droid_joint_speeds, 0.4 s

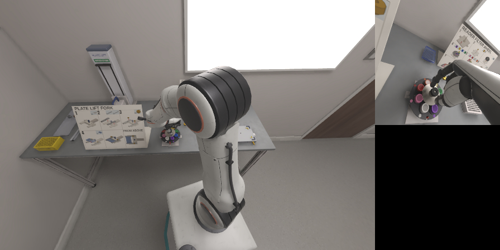R joints -21 12 127 -72 42 96, 567 82 90, 0 -1 -100, 80 -60 1, 6, tips 2 46 178, 41 85 179, 10 63 99, -14 59 88, -30 57 79. Torso joints 503. Base. Camera 15 133 767, 62 -20 -76, -31 -95 0

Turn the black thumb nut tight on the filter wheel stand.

[0.00, 0.00, 0.00, 0.00, 0.00, 0.00, 1.00, 0.025, 0.016, -0.001, -0.015, -0.020, -0.005, 0.000, 0.000, 0.000, 0.000, 0.000, 0.000, 0.000, 0.000, 0.000, 0.000, 0.000, 0.000, 0.000]
